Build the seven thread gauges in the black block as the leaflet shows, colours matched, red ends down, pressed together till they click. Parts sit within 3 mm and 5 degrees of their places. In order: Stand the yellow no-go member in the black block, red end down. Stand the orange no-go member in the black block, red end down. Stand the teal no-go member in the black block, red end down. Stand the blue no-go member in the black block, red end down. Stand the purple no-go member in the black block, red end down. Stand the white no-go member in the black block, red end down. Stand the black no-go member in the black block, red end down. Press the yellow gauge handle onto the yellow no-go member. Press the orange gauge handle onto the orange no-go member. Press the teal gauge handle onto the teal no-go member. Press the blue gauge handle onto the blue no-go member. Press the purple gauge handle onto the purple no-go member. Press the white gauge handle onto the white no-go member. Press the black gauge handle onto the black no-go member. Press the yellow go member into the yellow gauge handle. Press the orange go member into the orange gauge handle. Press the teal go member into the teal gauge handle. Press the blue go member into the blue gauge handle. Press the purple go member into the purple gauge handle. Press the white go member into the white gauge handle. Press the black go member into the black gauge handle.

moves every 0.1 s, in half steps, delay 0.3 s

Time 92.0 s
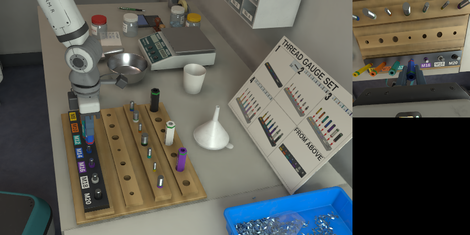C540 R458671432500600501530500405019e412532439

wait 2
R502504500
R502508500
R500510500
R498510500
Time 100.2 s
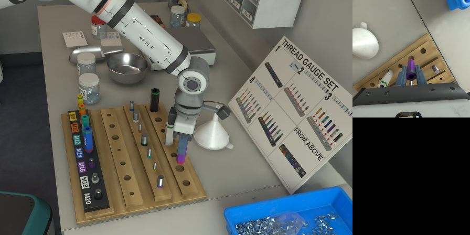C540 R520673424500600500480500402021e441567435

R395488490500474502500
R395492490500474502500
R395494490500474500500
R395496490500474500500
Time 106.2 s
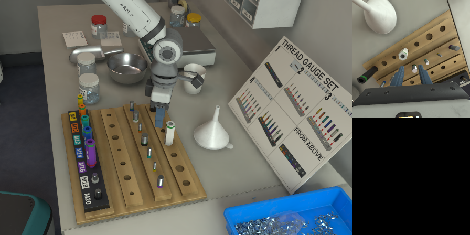C540 R507669446500600500485500401037e433552446

hold
hold
hold
hold
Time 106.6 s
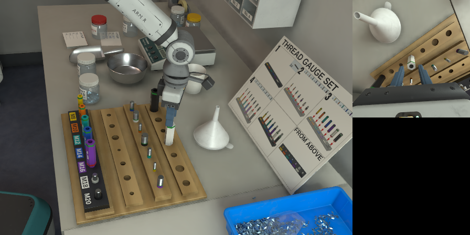C540 R514671449499600500478500402037e437559449

hold
R500506500
R500514498
R500526498
R500534500
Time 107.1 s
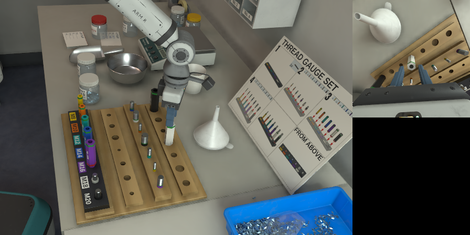C540 R514671449500600501479500402037e438559449

R498540500
R500540500
R500530500
R500520500
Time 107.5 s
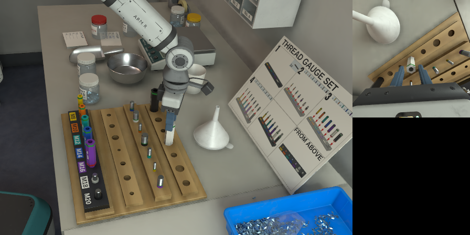C540 R514676449500600501479500402037e439562448

hold
hold
hold
R498500500500500500463
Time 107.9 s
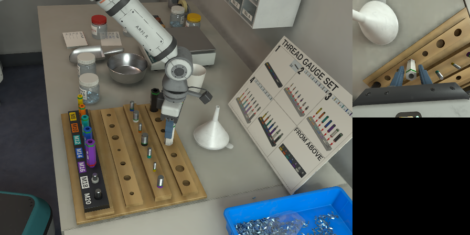C540 R514683449500600501479500402037e441566449

hold
R500500500
hold
hold
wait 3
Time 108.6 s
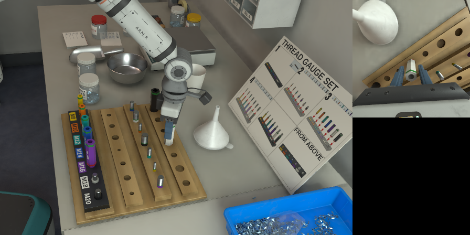C540 R514683449500600501479500402037e441566449

hold
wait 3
R500486500
R500470500
R500452500
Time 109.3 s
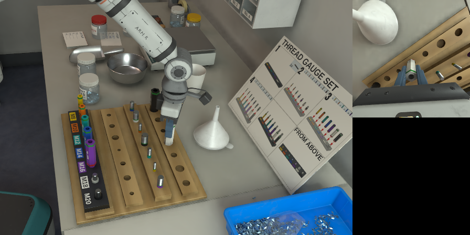C540 R514683449500600500479500402023e441566449

R495442497
R481448483500494500500
R462460463500488500500
R441472444500482500500
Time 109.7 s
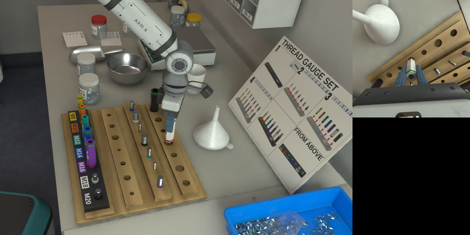C540 R514677449500600501479500402023e440563449

R429478432500478500500
R420484427498476500500
R420488425498474500500
R420492425500474500500
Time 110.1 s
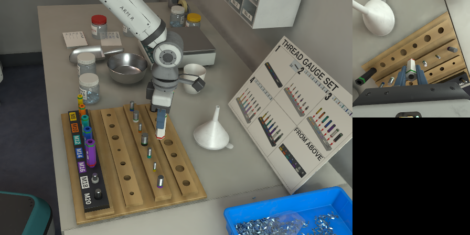C540 R504669441500600501489501401023e433553445

R420494425500474502500
R418498426498474502500
R420502427498474500500
R425506431500476500500
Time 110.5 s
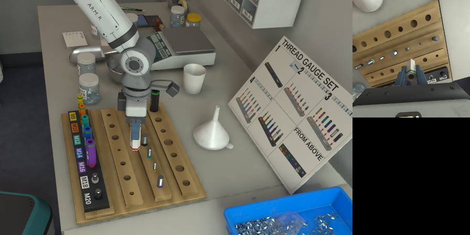C540 R487667425501600501507501400023e424543437

R434510437500480500500
R453514457498486502500
R474516476498492502500
R488510490
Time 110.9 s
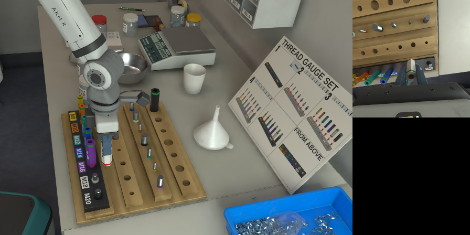C540 R471668410501600501525500403023e416537429

hold
hold
hold
R502500502
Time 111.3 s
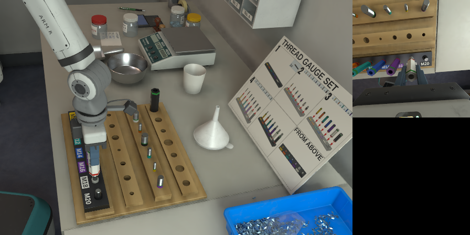C540 R466670405500600500530500405023e414537425

R502502500
R500504500
R500506500
R500510500
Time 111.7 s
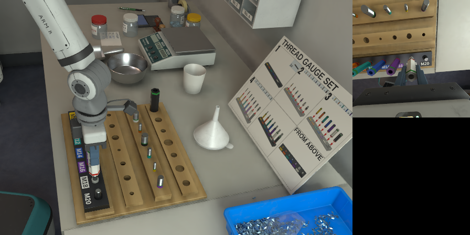C540 R466670406500600500530500405023e414537425

R500510500
R500510500
R500510500
R500512500
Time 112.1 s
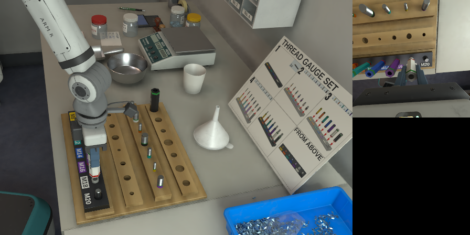C540 R466672406500600500530500405023e415538425

R500512500
R498510500
R498510500
R500510500
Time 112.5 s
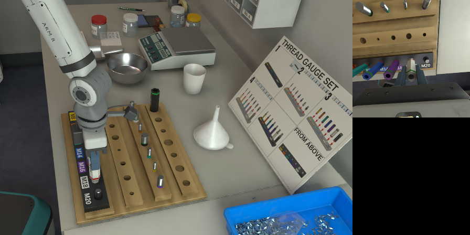C540 R466675406500600500530500405023e417539424

R500512500
R500516500
R500518500
R500498500
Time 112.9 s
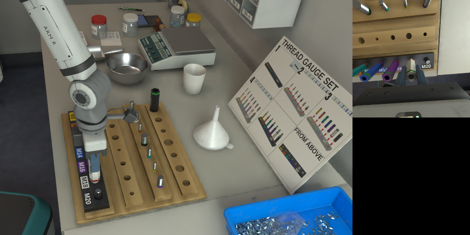C540 R466676406500600500530500405023e418540424

R500498500
hold
hold
hold
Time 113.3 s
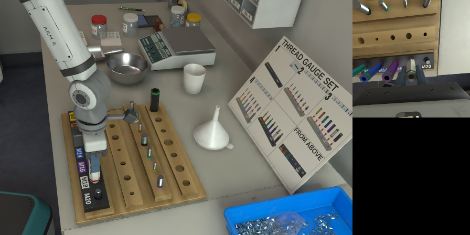C540 R466676406500600500530500405023e418540424

hold
R500498500500500500516
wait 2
R498500500
hold
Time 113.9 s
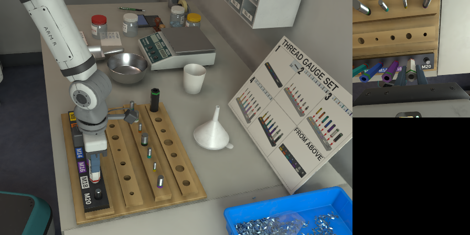C540 R466676406500600500530500405023e418540424

hold
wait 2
R500486500
R500468500
R500442500
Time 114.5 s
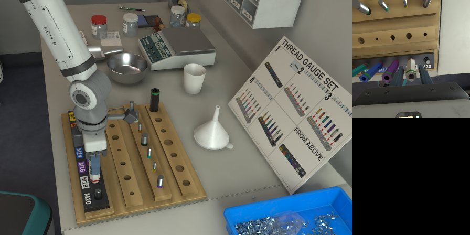C540 R466676406500600500530500405039e418540424

R501428504
R510428525500504500500
R520442550500508500500
R532464576500514500500
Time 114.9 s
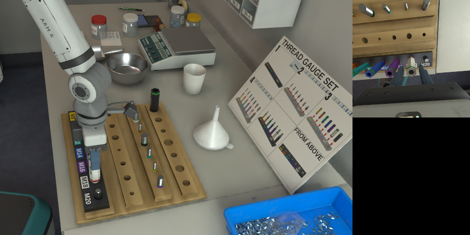C540 R466670406500600500530500405039e414537425

R539482593500516500500
R544496602502518500500
R544504604502518500500
R542508603500520500500
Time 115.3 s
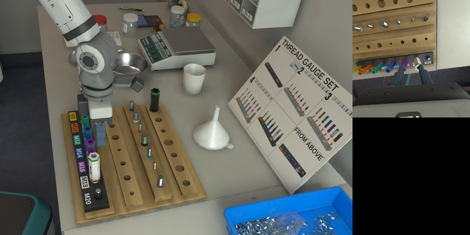C540 R470658415500600500525500403039e409531432

R542512603500520500500
R542516603502518500500
R544518600502518500500
R544518600502518500500
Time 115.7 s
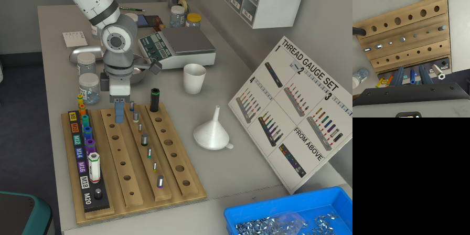C540 R479658436500600499511499401039e414533442

R542522603500518500500
R540524601500518498500
R540526599502518498500
R539526593502516500500
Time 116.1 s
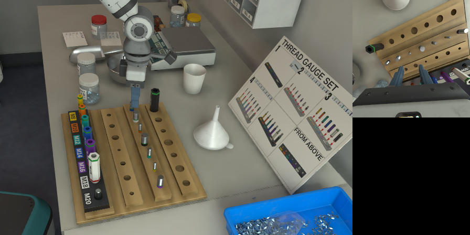C540 R489662458499600500498500400039e421540453

R535526584502514500500
R526522563500512500500
R516516538
R508508515502502498500
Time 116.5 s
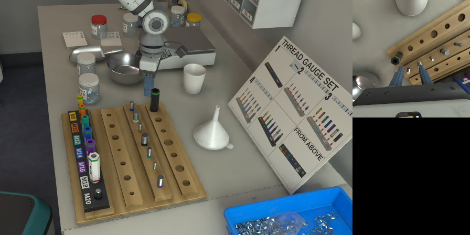C540 R497667478500600500485500401039e428548464

hold
hold
R500498500500500500500
hold
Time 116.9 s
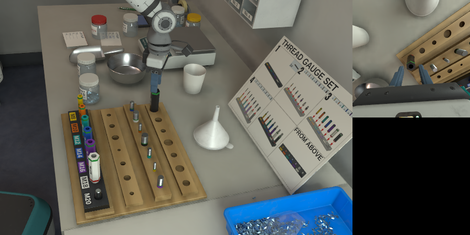C540 R501671488500600500479500402039e431554469

hold
R498506500
R498514500
R500526502500502500500
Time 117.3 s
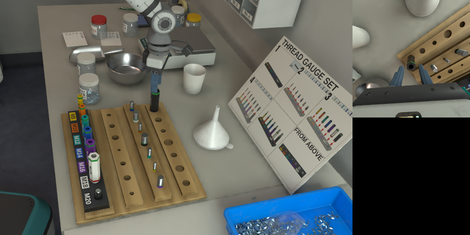C540 R501671488500600500479500402039e431554469

R500536500
R500542500
R500538500
R500530500
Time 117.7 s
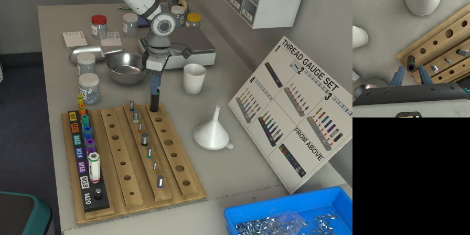C540 R501673488500600500479500402039e432556469

R500518500
R500508500
hold
hold
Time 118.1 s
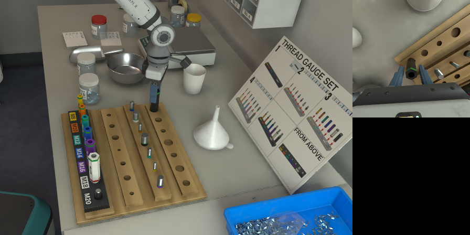C540 R501681488500600500478500402039e435560470

R498500500500500500460
hold
hold
hold
